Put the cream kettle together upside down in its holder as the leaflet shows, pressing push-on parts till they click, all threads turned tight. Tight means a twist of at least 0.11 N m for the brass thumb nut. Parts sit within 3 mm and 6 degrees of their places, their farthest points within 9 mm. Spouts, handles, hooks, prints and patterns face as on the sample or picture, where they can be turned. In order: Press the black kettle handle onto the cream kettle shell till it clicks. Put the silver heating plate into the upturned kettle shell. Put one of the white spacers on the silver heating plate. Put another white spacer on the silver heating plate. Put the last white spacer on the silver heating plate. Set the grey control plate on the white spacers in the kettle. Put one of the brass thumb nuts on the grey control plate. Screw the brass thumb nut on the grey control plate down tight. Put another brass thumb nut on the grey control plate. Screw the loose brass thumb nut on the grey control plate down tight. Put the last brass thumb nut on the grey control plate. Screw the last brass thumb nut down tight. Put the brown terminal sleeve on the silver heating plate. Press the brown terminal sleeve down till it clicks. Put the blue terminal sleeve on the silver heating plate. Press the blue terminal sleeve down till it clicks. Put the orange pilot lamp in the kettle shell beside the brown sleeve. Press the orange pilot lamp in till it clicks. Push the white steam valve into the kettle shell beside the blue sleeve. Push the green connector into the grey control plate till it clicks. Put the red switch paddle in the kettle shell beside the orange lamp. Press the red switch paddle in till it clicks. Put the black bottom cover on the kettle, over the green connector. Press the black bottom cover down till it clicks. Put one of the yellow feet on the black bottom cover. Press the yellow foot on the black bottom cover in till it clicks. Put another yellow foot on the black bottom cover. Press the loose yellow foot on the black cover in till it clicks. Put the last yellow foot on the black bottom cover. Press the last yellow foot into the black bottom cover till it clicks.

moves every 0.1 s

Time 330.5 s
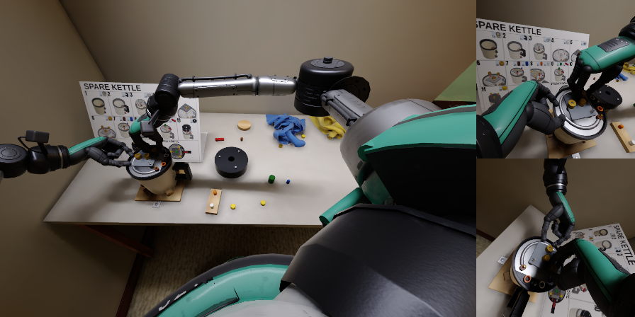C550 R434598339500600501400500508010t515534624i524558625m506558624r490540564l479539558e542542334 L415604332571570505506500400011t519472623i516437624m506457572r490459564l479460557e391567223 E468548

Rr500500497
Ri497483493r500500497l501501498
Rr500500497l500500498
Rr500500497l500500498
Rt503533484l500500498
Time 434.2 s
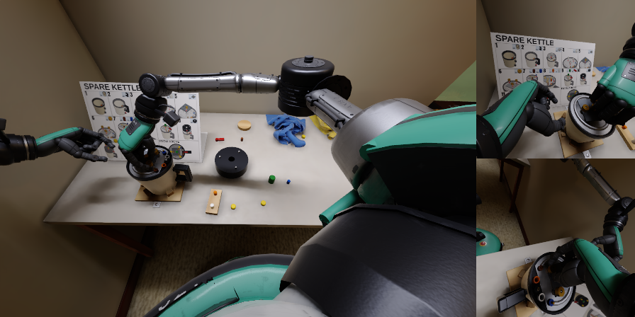C550 R434598326500600500424500435002t503535624i528557625m506545576r490541567l479540560e533541332 L402596332571570505506501400022t515479624i515428625m506457574r490460566l479461560e390563225 E468548

Rt506493500i494506500
Rt511494500i490506500
Rt510496500i490504500
Rt499501500i500500501
Rt502500500i497501500m500499499r500500499l500499500
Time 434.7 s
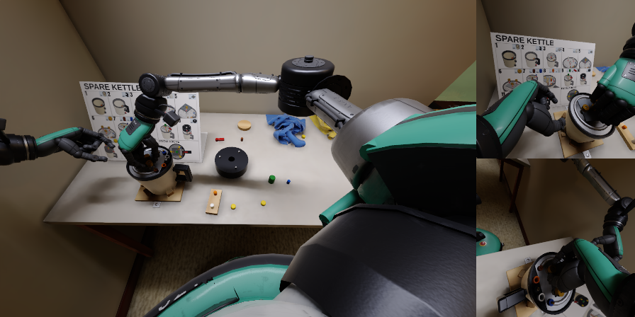C550 R434598326500600501424500435013t513528624i518565625m506545576r490541567l479540560e533541332 L402596332571570505506501400022t515479624i515428625m506457574r490460566l479461560e390563225 E468548

Rm500498499r500499499l500499499
Rt504498500i496503500
R500498500m500499499
R500496500500498500500
R500495499500495500500
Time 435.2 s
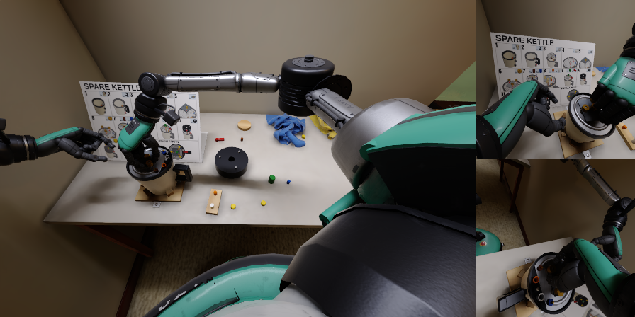C550 R434598326500600501424500435014t515527624i515567626m506543574r490540566l479539559e533541332 L402596332571570505506501400022t515479624i515428625m506457574r490460566l479461560e390563225 E468548

R501495499500492500500
R501496500499489500500
R500495500499486500500
R500495500500484500500
R500496499500482500500
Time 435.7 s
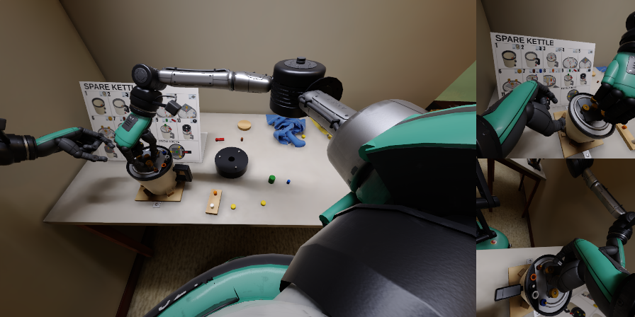C550 R435595326500600500440500420014t515527624i515567626m506543574r490540566l479539559e528542331 L402596332571570505506501400022t515479624i515428625m506457574r490460566l479461560e390563225 E468548

R500496500500483500500
R500496500500485500500
R500497500500487500500
R500498500500489500500
R500498500500492500500
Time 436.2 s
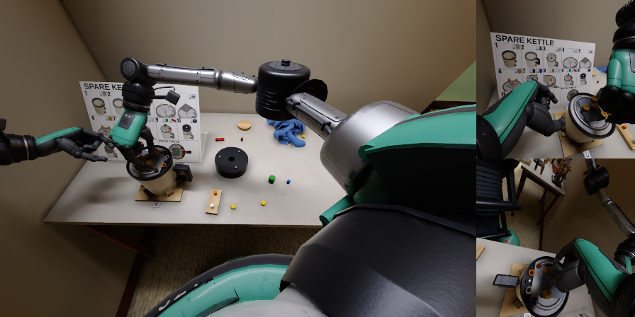C550 R435594326499600500462500407014t515527624i515567626m506543574r490540566l479539559e521542329 L402596332571570505506501400022t515479624i515428625m506457574r490460566l479461560e390563225 E468548

R500498500500495499500e493495498
hold
R500500500500499500500
hold
hold
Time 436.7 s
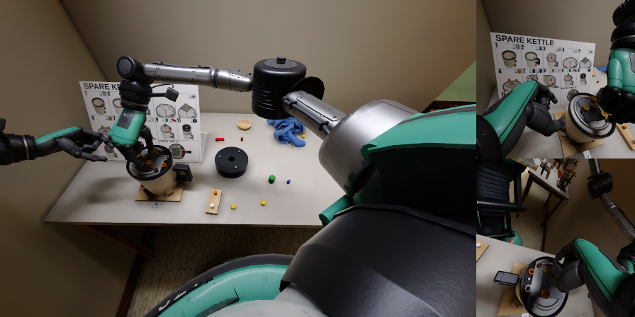C550 R435593326500600500467500406014t515527624i515567626m506543574r490540566l479539559e519541328 L402596332571570505506501400022t515479624i515428625m506457574r490460566l479461560e390563225 E468548

hold
Rt500496501i500506501m500500504
Rt500484502i500519502m499502520
Rt500471501i503529501m498522542
Rt500467498i506529498m497555544
Rt500476497i506520496m500554528
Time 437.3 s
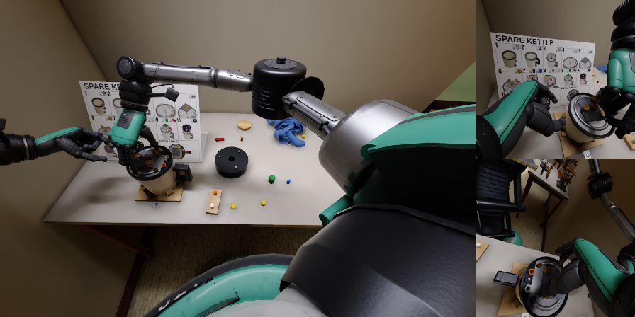C550 R435593326500600500467500406079t515495625i519600626m504579623r490540566l479539559e519541328 L402596332571570505506501400022t515479624i515428625m506457574r490460566l479461560e390563225 E468548

Ri506510497m502541508
hold
Ri502503499
hold
Rm500501500
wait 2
Rt500507502i500498501m500498500
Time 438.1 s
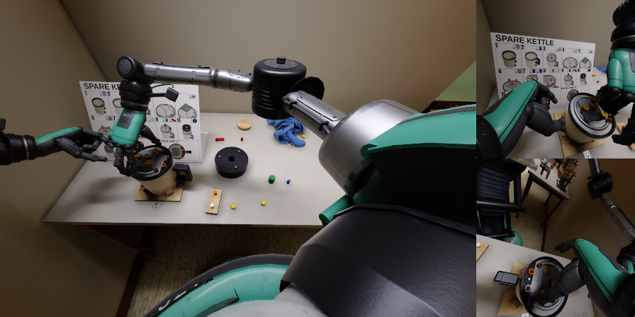C550 R435593326500600500467500406096t515488623i524604625m506606625r490540566l479539559e519541328 L402596332571570505506501400022t515479624i515428625m506457574r490460566l479461560e390563225 E468548

R500499500501500500500t500512502i500492501m500492500
Rt500515501i500488500m500488500
R500500500t500511500i500489500m500488500
Rt500508499i500491499m500488500
Rt500510500i500489500m500488500
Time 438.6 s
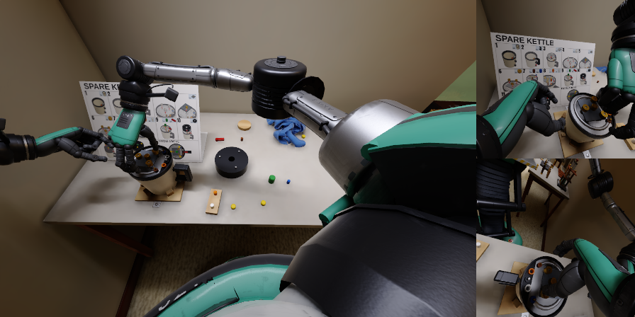C550 R435593326500600500467500406071t515505625i523590626m506591625r490540566l479539559e519541328 L402596332571570505506501400022t515479624i515428625m506457574r490460566l479461560e390563225 E468548

R500500499t500513500i500489500m500488500
R500501499t500512500i500488500m500488500
Rt500510500i500488500m500488500
Rt500509500i500488500m500488500
Rt500509500i500495500m500493500
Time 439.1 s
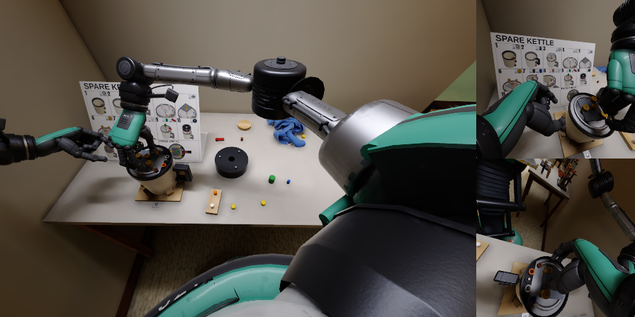C550 R434594326500600500467500406035t515521625i524571626m506572626r490540566l479539559e519541328 L402596332571570505506501400022t515479624i515428625m506457574r490460566l479461560e390563225 E468548

R501500500t500503500i500495500m500494500
Rt500504500i500497500
Rt501506499i500496499m500496499
R500500500t502522493i499489497m500490496r500501498l500500498
R500501500t500501500i500499500m501500500r500501500l500499500
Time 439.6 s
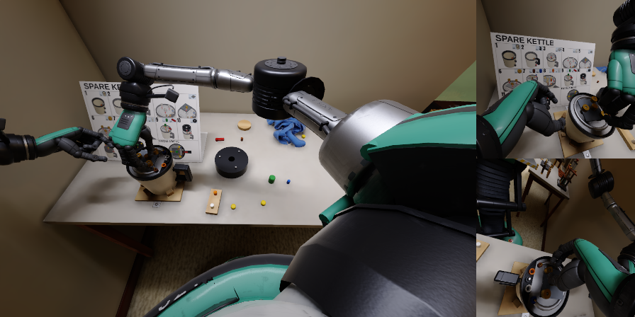C550 R435594326500600500467500406014t516534623i523563624m506563624r490540565l479539559e519541328 L402596332571570505506501400022t515479624i515428625m506457574r490460566l479461560e390563225 E468548

Ri500503501m500502501r500500501l500500501
Rt499489503m500505502l500500501
R500500500
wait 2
R500500500
hold
R500501500
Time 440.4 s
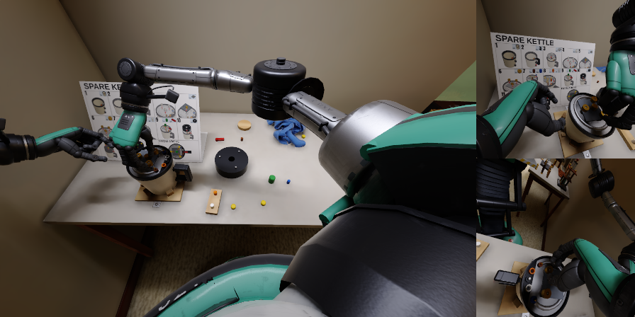C550 R435595326500600500467500406022t515528624i523566625m506565625r490540566l479539560e519541328 L402596332571570505506501400022t515479624i515428625m506457574r490460566l479461560e390563225 E468548

R500503499
R500505499
R501506500
R501506500
R501505500
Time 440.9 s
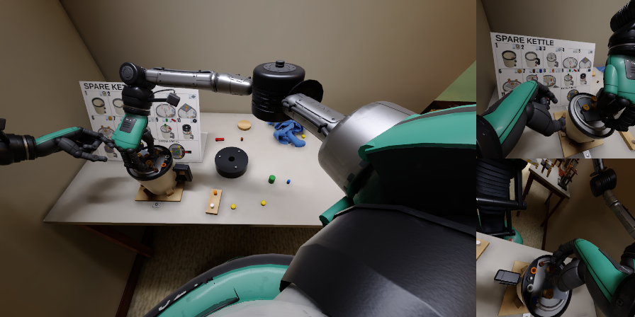C550 R435597326500600500467500406022t515528624i523566625m506565625r490540566l479539560e519543328 L402596332571570505506501400022t515479624i515428625m506457574r490460566l479461560e390563225 E468548

R500504500
hold
hold
hold
R500499499t500506500i500495500m500495500
hold
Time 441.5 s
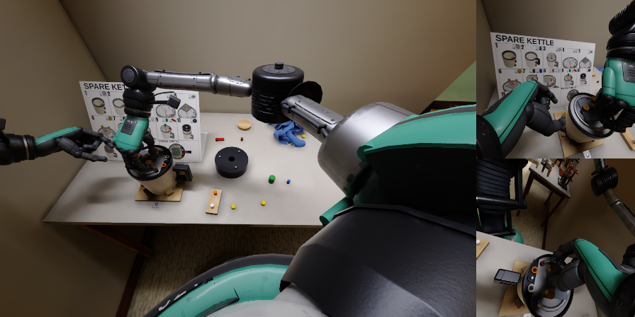C550 R435598326500600500467500406021t515529624i523565625m506564625r490540566l479539560e519543328 L402596332571570505506501400022t515479624i515428625m506457574r490460566l479461560e390563225 E468548

Ri500495500m500495500
Rt500499500i500495500m500495500
Rt501507498i500497499m500497499r500500499
Rt502518494i499493497m500494496r500500497l500500498
Rt503528489i498490495m499490494l501500497
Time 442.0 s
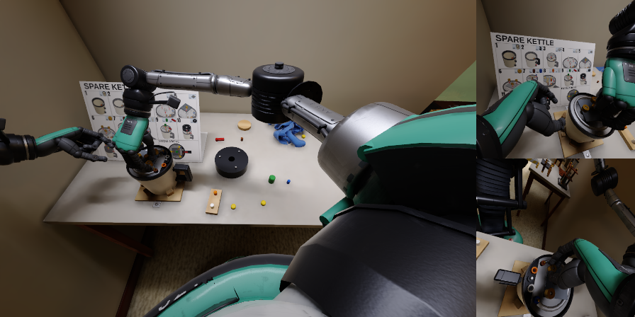C550 R435598326500600500467500406010t515534624i524560625m506559625r491540564l479539558e519543328 L402596332571570505506501400022t515479624i515428625m506457574r490460566l479461560e390563225 E468548

Rt503526489i498489495r500500497
Ri498487496m499489495r500500497l501501497
Rt503524490i498487495m500489495
Rr500500497l500500498
Ri497486494m500491496r499500497l500500498
R501499499500503500500t502520492i497488496m500493497l500500498
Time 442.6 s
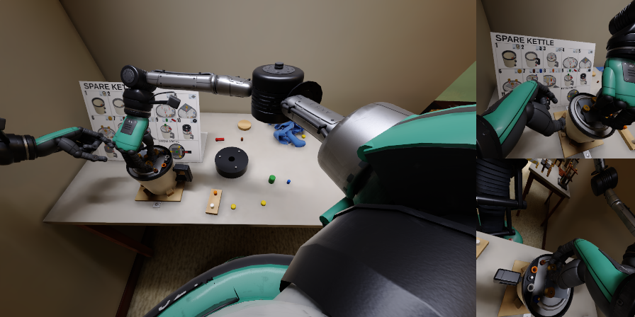C550 R435598326500600500467500406008t515536624i524560625m505557624r490540560l479540554e519543328 L402596332571570505506501400022t515479624i515428625m506457574r490460566l479461560e390563225 E468548

R501499499500509500500t502516494i498490497m500496498r500501497l500501498
R501499499500514500500t502517494m501495498r500501498l500501498
R501500499500516500500t503520492i498488495m501493497
R500500499500515500500t503523491i497487495m500492496r500501499l500501499
R500500499500515500500t504524490i497487495m500491496e514495505
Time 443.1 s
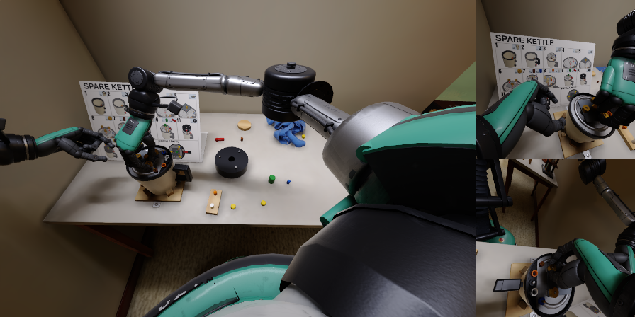C550 R435598326500600500447500415008t514535624i524559625m506558624r490541557l478541552e525544330 L402596332571570505506501400022t515479624i515428625m506457574r490460566l479461560e390563225 E468548

R500500499500516500500r500502499
R500499500500516500500
R500499499500515500500
R500500499500515500500
R500500500500513500500t507524490i497489496m499489495r499501500
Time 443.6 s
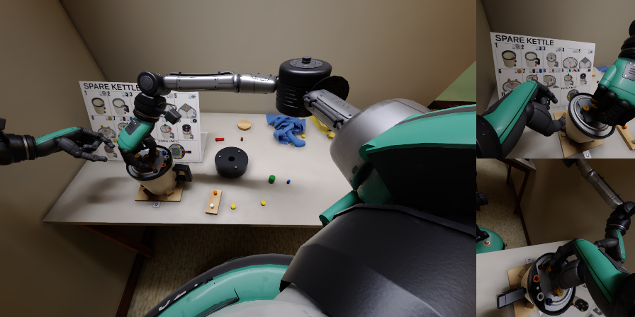C550 R435598326500600500426500433008t512536623i524557624m507559625r490543556l478542551e533542332 L402596332571570505506501400022t515479624i515428625m506457574r490460566l479461560e390563225 E468548

R500499500500509500500
R500499500500506500500
R500500500500506500500
R500499500500506500500t509524490
R500499500500505500500
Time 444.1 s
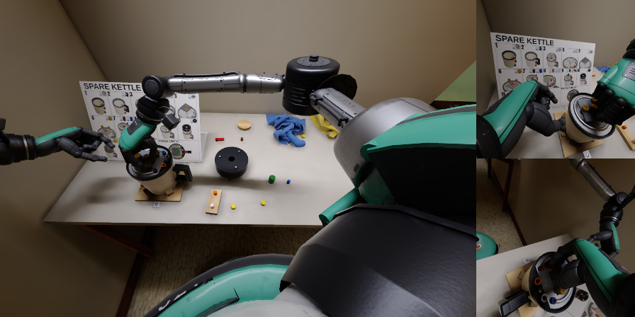C550 R435598326500600500418500443008t512536623i524558625m506559625r490543556l478542551e536541333 L402596332571570505506501400022t515479624i515428625m506457574r490460566l479461560e390563225 E468548

R500499500500504500500
hold
hold
R500500500500505499500
R500500500500510499500
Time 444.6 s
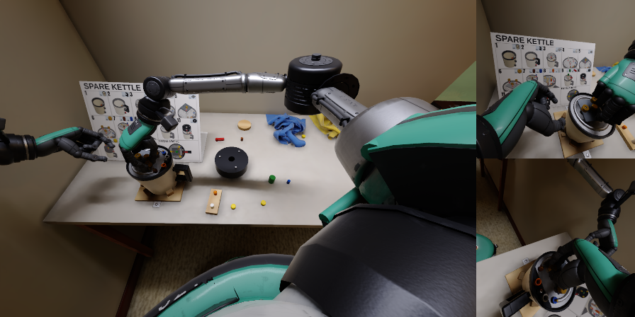C550 R435598326500600500415500448008t513536623i524558625m506559625r490543556l478542551e537541333 L402596332571570505506501400022t515479624i515428625m506457574r490460566l479461560e390563225 E468548

R500499500500512500500
R500500500500512500500t509524490i497488495e506491501
R500500500501511500500
R500499500501510500500
R500500499500506500500
